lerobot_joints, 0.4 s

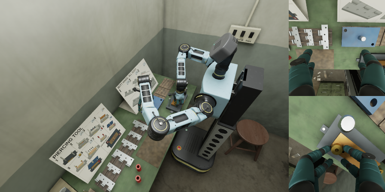R joints 94 14 -105 126 -96 76 -15, 259 11 72, 0 0 -100, 61 -79 0, 29, tips 18 -22 131, 19 23 131, -19 17 129, -19 -17 129. L joints 112 61 -99 114 -76 95 -37, 424 237 221, 0 0 -100, 0 -100 0, 112, tips 19 66 131, 19 -66 131, -19 -66 131, -19 66 131. Torso joints 648. Base. Camera 84 742 1002, 37 -54 -75, -87 -49 -8
{"right_j1.pos": 93.7, "right_j2.pos": 13.8, "right_j3.pos": -105.0, "right_j4.pos": 125.9, "right_j5.pos": -95.5, "right_j6.pos": 76.3, "right_j7.pos": -15.1, "right_grip.pos": 26, "right_thumb_x.pos": 18.3, "right_thumb_y.pos": -22.4, "right_thumb_z.pos": 130.7, "right_index_x.pos": 18.6, "right_index_y.pos": 22.6, "right_index_z.pos": 130.9, "right_middle_x.pos": -18.6, "right_middle_y.pos": 17.3, "right_middle_z.pos": 129.1, "right_ring_x.pos": -18.6, "right_ring_y.pos": -17.3, "right_ring_z.pos": 129.3, "left_j1.pos": 111.9, "left_j2.pos": 60.8, "left_j3.pos": -99.3, "left_j4.pos": 114.4, "left_j5.pos": -76.3, "left_j6.pos": 94.6, "left_j7.pos": -36.7, "left_grip.pos": 100, "left_thumb_x.pos": 18.6, "left_thumb_y.pos": 66.1, "left_thumb_z.pos": 131.0, "left_index_x.pos": 18.6, "left_index_y.pos": -66.1, "left_index_z.pos": 131.1, "left_middle_x.pos": -18.6, "left_middle_y.pos": -66.1, "left_middle_z.pos": 131.0, "left_ring_x.pos": -18.6, "left_ring_y.pos": 66.1, "left_ring_z.pos": 131.0, "t1.pos": 648.4, "forward.pos": 0.0, "left.pos": 0.0, "turn_left.pos": 0.0}

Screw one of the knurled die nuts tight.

{"right_j1.pos": 95.4, "right_j2.pos": 15.7, "right_j3.pos": -106.7, "right_j4.pos": 125.1, "right_j5.pos": -94.6, "right_j6.pos": 74.2, "right_j7.pos": -69.0, "right_grip.pos": 27, "right_thumb_x.pos": 18.3, "right_thumb_y.pos": -22.8, "right_thumb_z.pos": 131.0, "right_index_x.pos": 18.6, "right_index_y.pos": 22.6, "right_index_z.pos": 130.9, "right_middle_x.pos": -18.6, "right_middle_y.pos": 22.9, "right_middle_z.pos": 131.0, "right_ring_x.pos": -18.6, "right_ring_y.pos": -23.7, "right_ring_z.pos": 131.3, "left_j1.pos": 111.7, "left_j2.pos": 60.9, "left_j3.pos": -99.5, "left_j4.pos": 114.6, "left_j5.pos": -76.6, "left_j6.pos": 94.3, "left_j7.pos": -36.7, "left_grip.pos": 100, "left_thumb_x.pos": 18.6, "left_thumb_y.pos": 66.1, "left_thumb_z.pos": 131.0, "left_index_x.pos": 18.6, "left_index_y.pos": -66.1, "left_index_z.pos": 131.0, "left_middle_x.pos": -18.6, "left_middle_y.pos": -66.1, "left_middle_z.pos": 131.0, "left_ring_x.pos": -18.6, "left_ring_y.pos": 66.1, "left_ring_z.pos": 131.0, "t1.pos": 650.9, "forward.pos": -0.2, "left.pos": 0.2, "turn_left.pos": 0.0}
